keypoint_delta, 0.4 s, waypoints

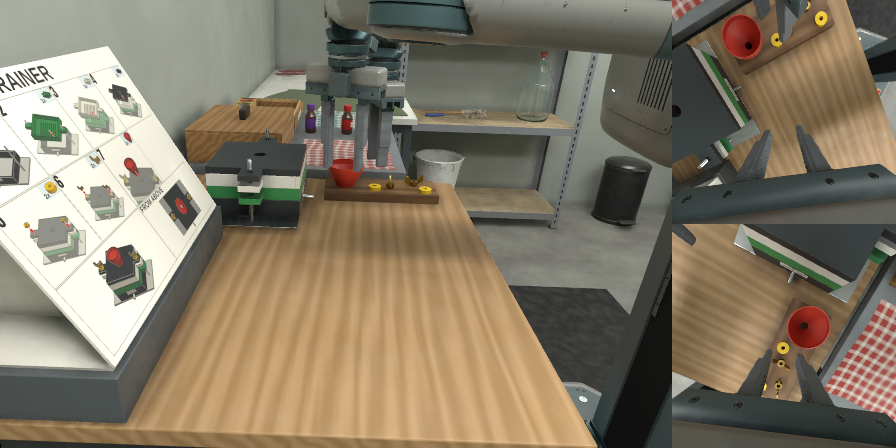R 99 313 1032, 0 100 0, -28 0 96, 44. L 21 269 850, 0 100 0, 94 0 -34, 45. Base. Camera 406, 1 42 91, 100 -3 0

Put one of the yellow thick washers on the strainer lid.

R499512499498500505501500496 L500500500
